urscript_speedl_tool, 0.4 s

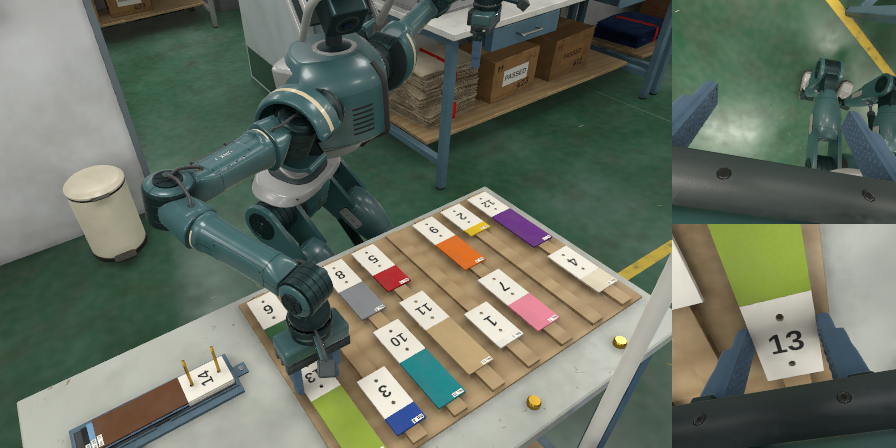R -76 745 508, -1 100 -1, -85 -1 -52, 56. L 356 556 1356, 1 100 0, -47 1 -88, 110. Base. Camera 1570, -4 63 77, 100 6 0

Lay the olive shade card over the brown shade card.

speedl(in_tool([-0.002, 0.000, -0.006, 0.00, 0.00, 0.00]), a=5) # right
rq_move(151) # right
speedl(in_tool([0.000, 0.000, 0.000, 0.00, 0.00, 0.00]), a=5) # left
rq_move(0) # left
set_base([0.000, 0.000, 0.000])
